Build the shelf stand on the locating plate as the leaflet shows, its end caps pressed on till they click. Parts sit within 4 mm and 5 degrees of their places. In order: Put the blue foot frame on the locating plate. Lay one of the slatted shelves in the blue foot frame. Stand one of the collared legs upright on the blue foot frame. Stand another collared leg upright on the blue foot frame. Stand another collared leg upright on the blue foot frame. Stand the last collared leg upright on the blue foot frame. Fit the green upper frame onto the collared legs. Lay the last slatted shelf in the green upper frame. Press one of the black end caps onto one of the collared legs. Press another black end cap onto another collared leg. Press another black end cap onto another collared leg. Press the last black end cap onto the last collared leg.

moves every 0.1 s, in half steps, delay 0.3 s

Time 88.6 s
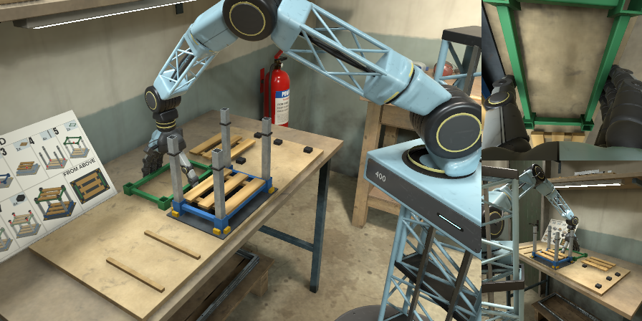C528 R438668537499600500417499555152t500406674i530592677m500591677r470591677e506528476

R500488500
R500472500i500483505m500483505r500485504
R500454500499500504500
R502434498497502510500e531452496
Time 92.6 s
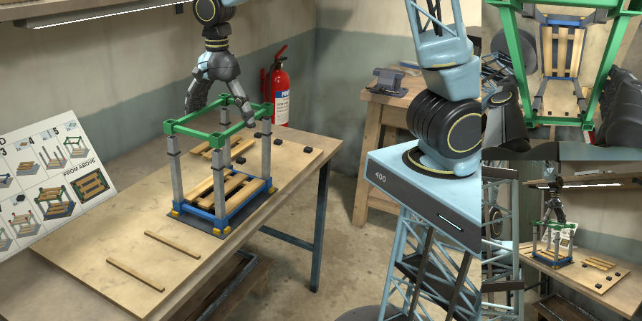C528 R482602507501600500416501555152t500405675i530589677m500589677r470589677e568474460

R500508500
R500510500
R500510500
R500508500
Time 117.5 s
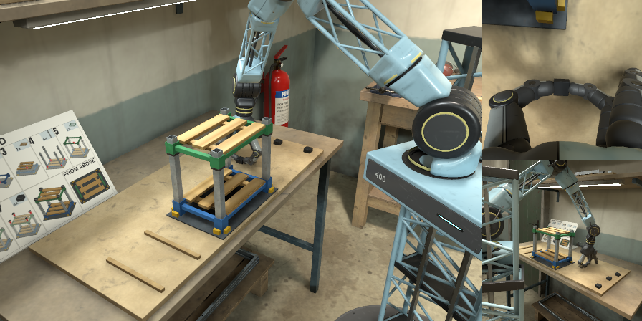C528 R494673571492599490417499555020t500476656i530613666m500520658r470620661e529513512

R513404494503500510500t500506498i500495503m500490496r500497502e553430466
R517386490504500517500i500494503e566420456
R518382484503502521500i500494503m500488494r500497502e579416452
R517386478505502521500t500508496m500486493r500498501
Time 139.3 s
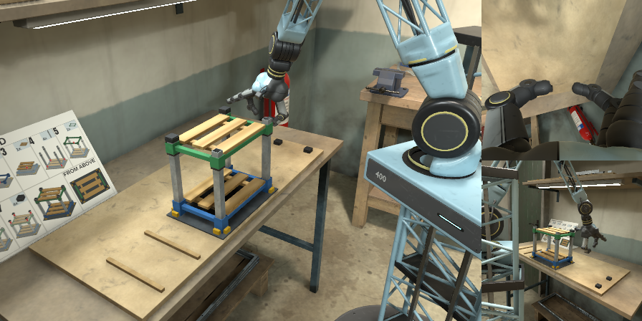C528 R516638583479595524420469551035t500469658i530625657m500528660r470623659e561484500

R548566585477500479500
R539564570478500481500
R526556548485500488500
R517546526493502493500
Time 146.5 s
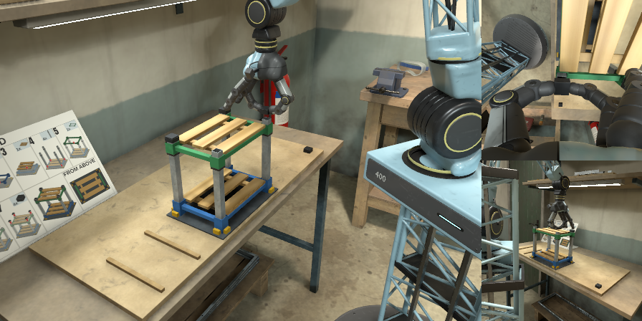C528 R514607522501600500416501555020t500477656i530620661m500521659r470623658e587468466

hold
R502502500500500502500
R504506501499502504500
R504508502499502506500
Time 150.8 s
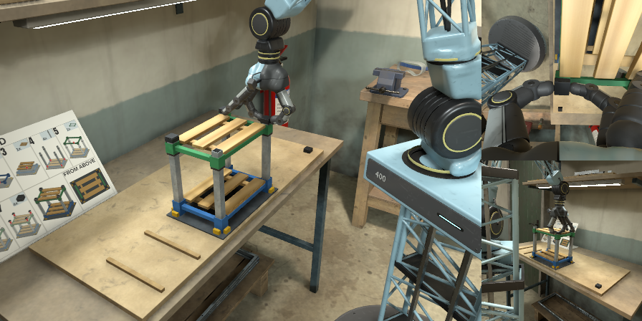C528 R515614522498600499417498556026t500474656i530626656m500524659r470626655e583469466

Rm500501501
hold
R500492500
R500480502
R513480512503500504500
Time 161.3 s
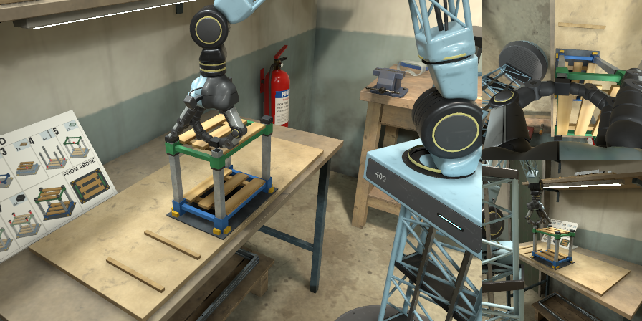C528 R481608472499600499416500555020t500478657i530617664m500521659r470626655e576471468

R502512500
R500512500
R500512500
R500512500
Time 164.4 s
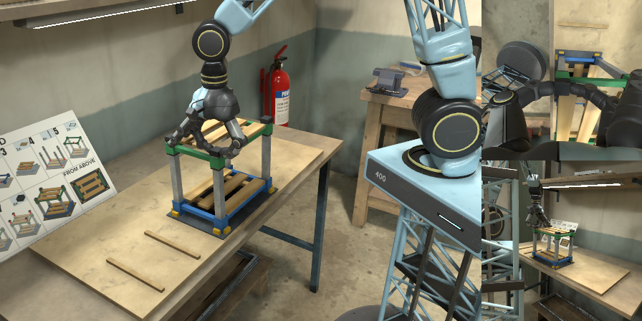C528 R481614472498600500416499555022t500476657i530622659m500522659r470626655e572472468

Rt500495500m500504500
Rt500490501i500502498m500509500r500499501
Rt500487502i500503497m500512501
Rt500491502i500503497m500508501
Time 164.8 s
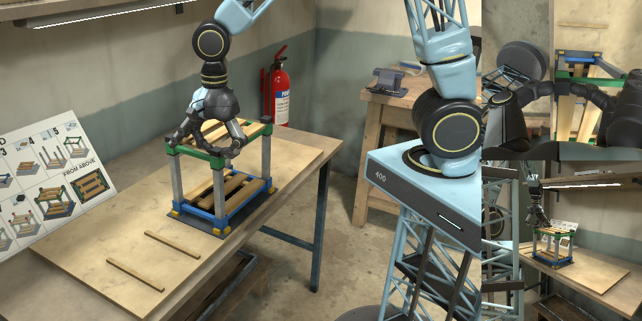C528 R481614472498600500416499555025t500475656i530621661m500524659r470626655e572472468

Ri500505496r500499501
hold
R500492500
R500480500
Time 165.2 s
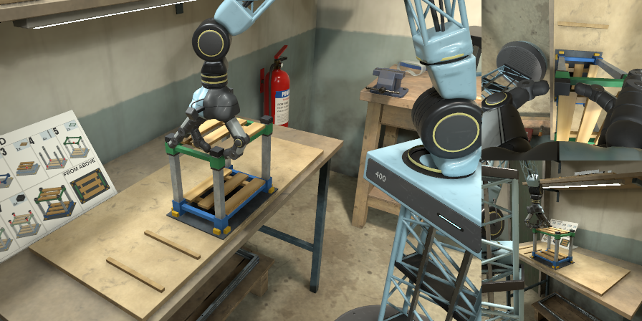C528 R481614472498600500416499555047t500464658i530620661m500534660r470626656e572472468

R506462497499500506500
R517448490500500514500
R531436482501500520500
R540430475501500524500
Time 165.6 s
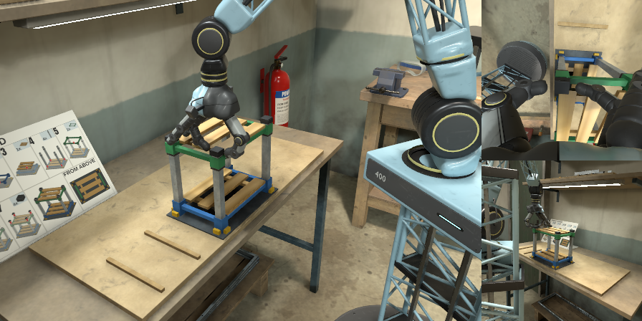C528 R481611471498600500416499555048t500463658i530625657m500534660r470625657e576471467

R542430473501500526500
R539436477499500522500
R533446480500500516500
R522462485499500510500
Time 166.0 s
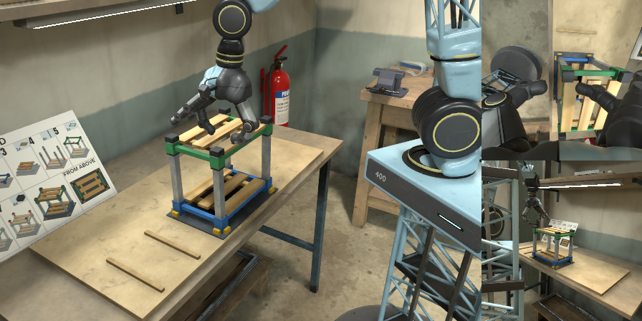C528 R488598467482598500418485555048t500463658i530625657m500534660r470625657e600466463

R515476490499500506500
R509488495
hold
hold
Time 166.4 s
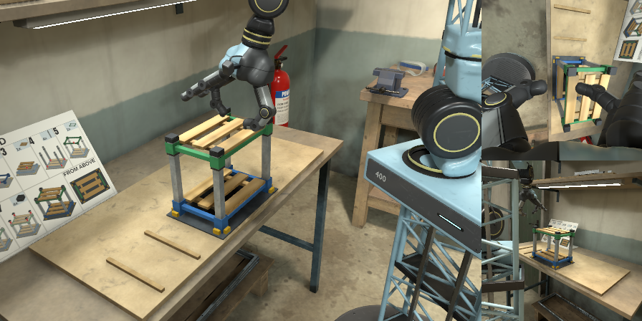C528 R494587463471596500420476555048t500463658i530625657m500534660r470625657e615465460

hold
hold
hold
hold
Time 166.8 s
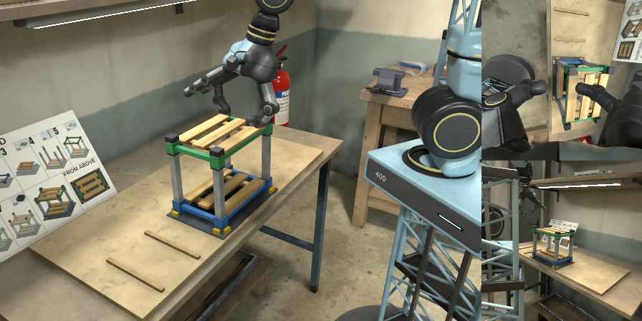C528 R494586463471596500420476555048t500463658i530625657m500534660r470625657e616465460

hold
hold
hold
hold
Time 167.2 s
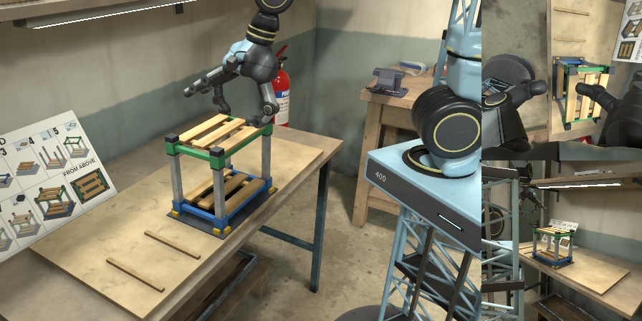C528 R494586463471596500420476555048t500463658i530625657m500534660r470625657e616465460

hold
hold
hold
hold
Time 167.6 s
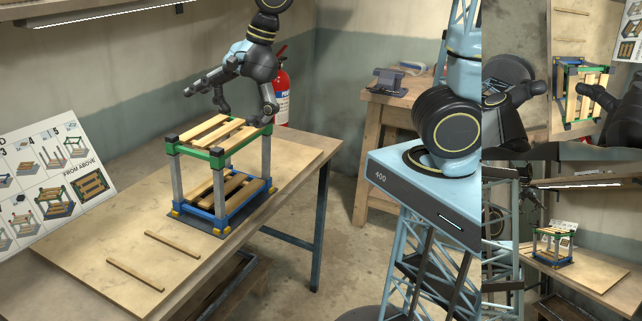C528 R494586463471596500420476555048t500463658i530625657m500534660r470625657e616465460

done
